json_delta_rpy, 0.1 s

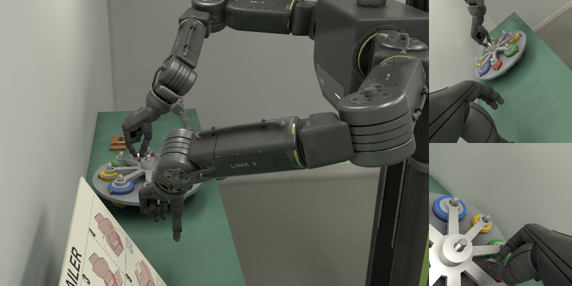R 559 -57 873, 0 0 -100, 100 2 0, 0, tips 13 33 104, 14 46 105, 5 37 54, -9 35 48, -18 35 43. L 507 282 877, 0 0 -100, -34 94 0, 62, tips 13 -2 105, 20 -77 106, 5 -77 105, -9 -34 55, -18 -33 50. Base. Camera 539 1175 1419, -12 -91 -39, -99 13 1

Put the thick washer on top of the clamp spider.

{"right": {"position": {"x": 0.3, "y": 0.0, "z": 7.0}}, "left": {"grip": 0.78}}
